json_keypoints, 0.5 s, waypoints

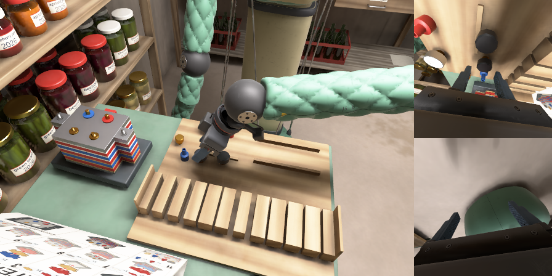R 267 -297 199, -36 34 -87, -87 -46 18, 110. L 702 -28 900, 3 -48 -88, 100 8 -1, 52. Base. Camera 1115 158 1441, -62 -25 -74, -37 93 -1
{"right": {"points": [310.0, -337.5, 302.9, 323.9, -267.0, 186.9, 210.5, -326.3, 210.2]}, "left": {"points": [697.8, 29.6, 1005.6, 737.4, -24.9, 900.1, 665.9, -30.8, 900.7]}, "base": [0.0, 0.0, 0.000]}

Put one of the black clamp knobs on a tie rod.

{"right": {"points": [309.9, -337.6, 303.0, 323.7, -267.1, 187.0, 210.4, -326.3, 210.2]}, "left": {"points": [696.0, 22.2, 988.3, 726.2, -25.2, 879.5, 676.9, -31.3, 879.7]}}
